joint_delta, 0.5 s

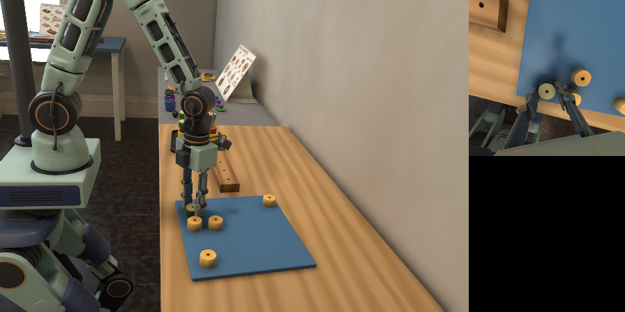R joints -2 17 -21 131 11 33 -60, 367 -103 40, 0 -1 -100, 54 -84 1, 39. Torso joints 344. Base. Camera 278 -940 578, 20 89 -42, 98 -17 9

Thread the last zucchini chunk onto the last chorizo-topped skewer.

R411409499464430620680494 B500500500
